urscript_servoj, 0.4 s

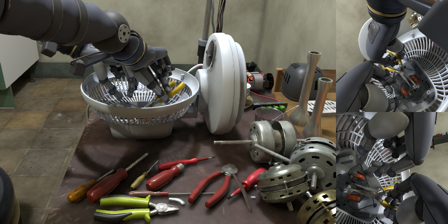R joints 93 17 -113 73 95 -19 -41, 679 30 98, 55 2 -83, 5 100 5, 6, tips 15 36 124, 23 56 126, 7 57 125, -10 43 56, -22 42 51. L joints 76 29 -96 109 -161 82 -86, 583 62 87, 31 3 -95, -95 -6 -31, 12, tips 15 -34 125, 24 -60 125, 7 -60 125, -10 -40 66, -21 -40 59. Torso joints 351. Camera 666 -646 396, 3 89 -45, 100 -2 2
servoj([1.6155, 0.2928, -1.9683, 1.2735, 1.6654, -0.3344, -0.7115]) # right
rq_move(239) # right
set_thumb([0.015, 0.036, 0.124]) # right
set_index([0.023, 0.056, 0.126]) # right
set_middle([0.007, 0.057, 0.125]) # right
set_ring([-0.010, 0.043, 0.056]) # right
set_little([-0.022, 0.042, 0.051]) # right
servoj([1.3339, 0.4980, -1.6795, 1.8973, -2.8140, 1.4398, -1.5039]) # left
rq_move(224) # left
set_thumb([0.015, -0.034, 0.125]) # left
set_index([0.024, -0.060, 0.125]) # left
set_middle([0.007, -0.060, 0.125]) # left
set_ring([-0.010, -0.040, 0.066]) # left
set_little([-0.021, -0.040, 0.059]) # left
set_torso([0.351])

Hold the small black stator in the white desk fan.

servoj([1.6959, 0.1851, -2.0693, 1.2430, 1.4857, -0.4547, -0.3778]) # right
rq_move(255) # right
set_thumb([0.018, 0.055, 0.117]) # right
set_index([0.022, 0.046, 0.121]) # right
set_middle([0.006, 0.048, 0.121]) # right
set_ring([-0.011, 0.042, 0.056]) # right
servoj([1.3344, 0.4989, -1.6791, 1.8991, -2.8139, 1.4398, -1.5038]) # left
rq_move(225) # left
set_index([0.023, -0.061, 0.125]) # left
